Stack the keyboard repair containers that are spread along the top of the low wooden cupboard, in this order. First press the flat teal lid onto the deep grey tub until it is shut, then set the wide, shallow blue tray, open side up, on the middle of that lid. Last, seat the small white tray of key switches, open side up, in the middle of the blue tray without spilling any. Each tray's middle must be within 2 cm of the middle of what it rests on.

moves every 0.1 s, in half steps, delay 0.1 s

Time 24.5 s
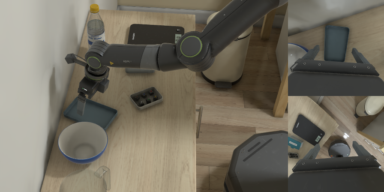C545 R554727662500600500576500565110e617699633 L456777524481598510544500590110e534703499

L503524500
L501536502
L501544502498500501500
L504542502
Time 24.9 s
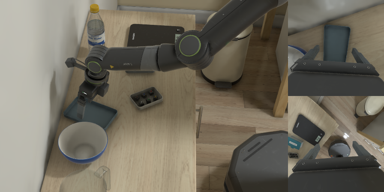C545 R554727662500600500576500565110e617699633 L455782524482598510545499589110e534704503

L506534501
L504524499
L504514499
L504504499
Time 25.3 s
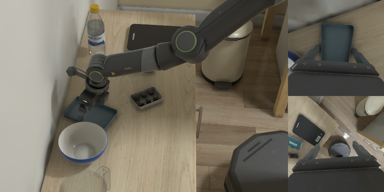C545 R554727662500600500576500565110e617699633 L455791525481598509545500589110e532706511

L506498501
hold
L506496498500500500478
hold
